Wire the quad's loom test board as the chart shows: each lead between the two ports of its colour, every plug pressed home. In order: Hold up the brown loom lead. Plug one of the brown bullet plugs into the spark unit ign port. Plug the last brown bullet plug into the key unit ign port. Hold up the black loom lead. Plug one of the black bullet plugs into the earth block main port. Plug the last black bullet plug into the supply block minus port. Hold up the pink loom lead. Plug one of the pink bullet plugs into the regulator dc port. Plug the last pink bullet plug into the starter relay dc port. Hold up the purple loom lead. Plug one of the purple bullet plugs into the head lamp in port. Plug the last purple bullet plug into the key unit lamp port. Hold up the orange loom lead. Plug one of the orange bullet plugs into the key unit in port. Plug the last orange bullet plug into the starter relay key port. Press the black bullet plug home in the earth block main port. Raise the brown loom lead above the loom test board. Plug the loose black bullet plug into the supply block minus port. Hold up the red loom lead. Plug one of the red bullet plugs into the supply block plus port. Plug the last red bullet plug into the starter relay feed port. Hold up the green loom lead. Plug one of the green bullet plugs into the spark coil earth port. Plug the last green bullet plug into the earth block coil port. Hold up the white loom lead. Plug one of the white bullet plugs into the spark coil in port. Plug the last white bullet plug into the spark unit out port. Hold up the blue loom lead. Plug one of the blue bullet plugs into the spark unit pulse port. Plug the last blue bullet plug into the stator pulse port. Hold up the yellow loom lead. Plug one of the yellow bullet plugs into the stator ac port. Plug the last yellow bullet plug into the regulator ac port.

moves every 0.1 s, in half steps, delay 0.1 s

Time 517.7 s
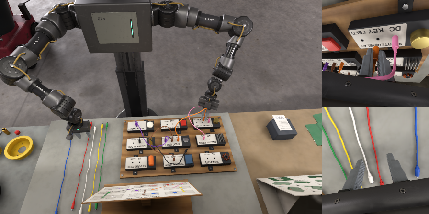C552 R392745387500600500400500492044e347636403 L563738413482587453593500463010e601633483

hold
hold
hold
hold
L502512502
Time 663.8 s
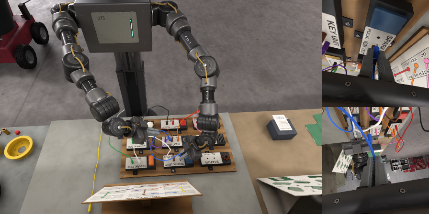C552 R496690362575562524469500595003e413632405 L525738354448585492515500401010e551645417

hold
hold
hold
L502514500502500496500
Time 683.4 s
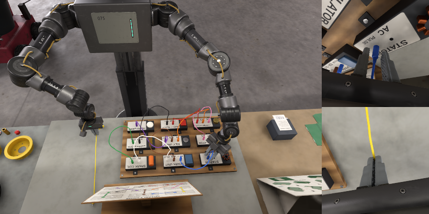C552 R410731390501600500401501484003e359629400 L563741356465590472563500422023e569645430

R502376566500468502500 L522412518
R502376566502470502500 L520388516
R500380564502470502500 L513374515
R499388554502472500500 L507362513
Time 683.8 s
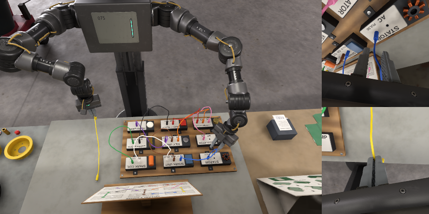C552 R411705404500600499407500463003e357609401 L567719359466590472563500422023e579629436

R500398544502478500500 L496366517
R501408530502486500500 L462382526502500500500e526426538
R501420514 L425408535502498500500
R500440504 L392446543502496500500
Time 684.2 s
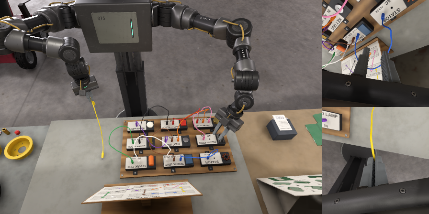C552 R411686410500600500412500453003e354594405 L560695364466590472563500423023e585615445

R500456500e497460514 L374478544502496500500
R500466498 L368498545502496500500
R500468498 L368500545502496500500
R500474500 L366502547502496500500
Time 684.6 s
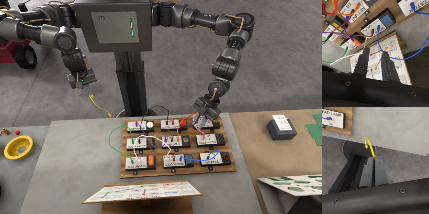C552 R411678410500600500412500453003e354587408 L534692374468590471566500425023e586614446

R500480500 L366500547500496502500e470496461
R500484500 L366500547500496502500e459490450
R500486500 L368498545500496500500e444488437
L368500545502496500500e431490428
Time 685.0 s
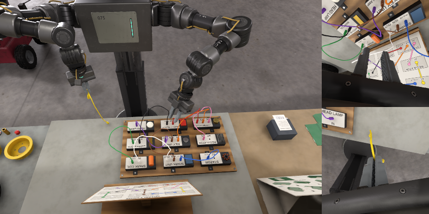C552 R411674410500600500412500453003e353585409 L507692383469590470569499427023e578612436

L368500545502496500500e418488423
L368500545500496502500e400484421
L368500547500494500500e388486420
L370500547e368484424
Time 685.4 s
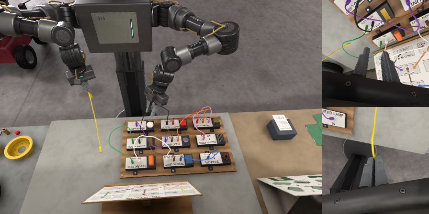C552 R411674410500600500412500453003e353585410 L479692392470590469571500430023e558609419

L368500547502496500500e357478433
L368500547502494500500
L370504547500494500500
L378526544500496500500
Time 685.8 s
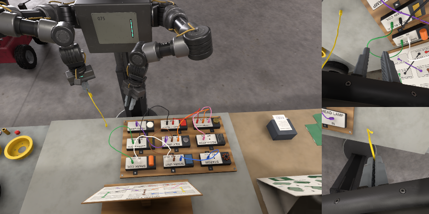C552 R411674410500600500412500453003e353585410 L452693402472591469574500432023e526606407

L391558539500496500500
L418592530e392576486
L448618519500500502540e431600491
L465632513500500502540
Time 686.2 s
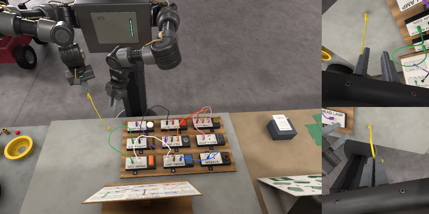C552 R411674410500600500412500453003e353585410 L434710408472591469575500434023e502619404

L473634511500500500540
L475626510498500500540e477610512
L477616510498500500529
L483586508
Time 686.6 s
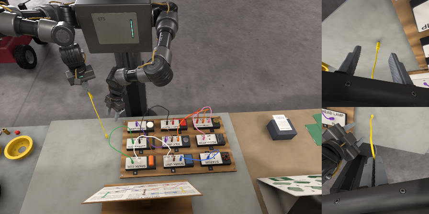C552 R411674410500600500412500453003e353584410 L428735410472591468575500434069e496642406

L490560505
L498530500
hold
hold
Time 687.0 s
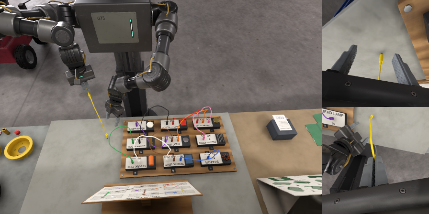C552 R411674410500600500412500453003e353585410 L426743411472591468575500434069e495649408

hold
hold
hold
hold
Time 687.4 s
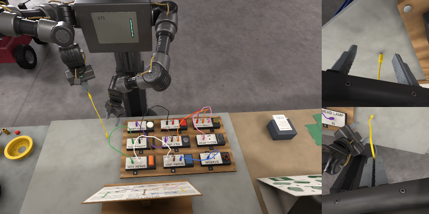C552 R411674410500600500412500453003e353585410 L426743411472591468575500434069e495649408

hold
hold
hold
hold
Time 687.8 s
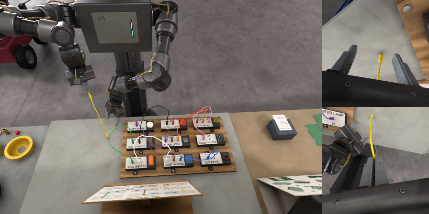C552 R411674410500600500412500453003e353585410 L426743411472591468575500434069e495649408

hold
hold
hold
hold
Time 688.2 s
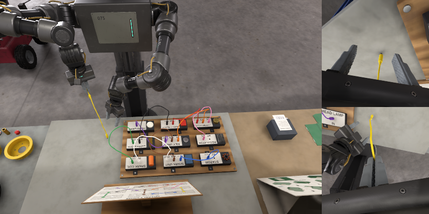C552 R411674410500600500412500453003e353585410 L426743411472591468575500434069e496649408

hold
hold
L496510482498500502474
L492522463496500504500e510510501
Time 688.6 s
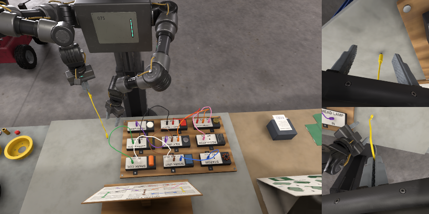C552 R411674410500600500412500453003e353585410 L426744410472590468575500434069e496650408

L489532447496500504500e508514503
L484534441495500507500e505518506
L480530444495500507500
L479524452
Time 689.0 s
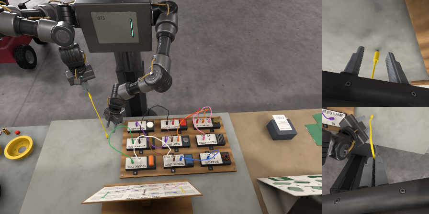C552 R411674410500600500412500453003e353585409 L423751398469588465575500434043e497653409

L476518462
L479512470498500502460
L486506483498500500460
L495502494498500500460
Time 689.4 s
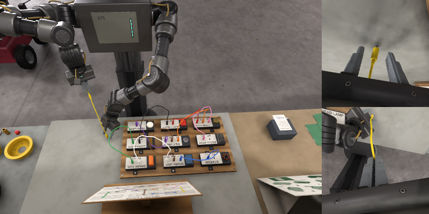C552 R411674410500600500412500453003e353585409 L419754392468588464575500434036e493656410

L500500502500500500463
hold
hold
hold
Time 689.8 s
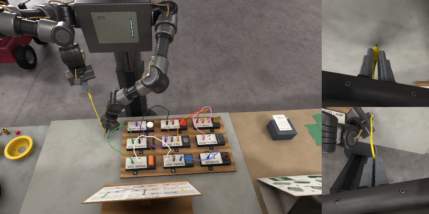C552 R411674410500600500412500453003e353585409 L419754392468588464575500434010e493656410

hold
L500496500
L508480497
L518458496e521464484
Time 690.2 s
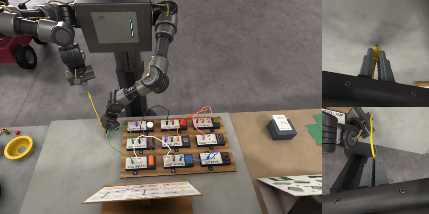C552 R411674410500600500412500453003e353585409 L420752392468588464575500434010e494655410

L531428493e536440476
L543402490e550420473
L551382489e558402474
L555376489e562398480
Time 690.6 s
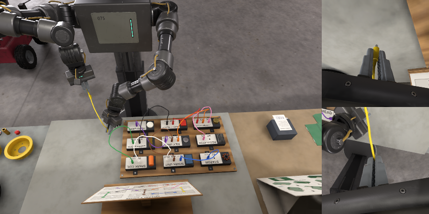C552 R411674410500600500412500453003e353585410 L428734390468587464575500434010e503640405

L555372489e561392486
L553372489e558394496
L551382489e557398505
L545394490
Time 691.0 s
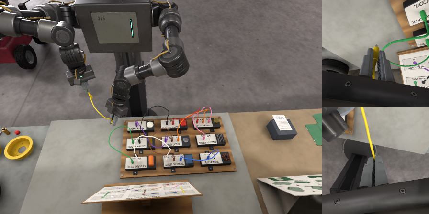C552 R411674410500600500412500453003e353585410 L439708388468587464575500434010e516619404

L535418491
L524448496
L512474497
hold
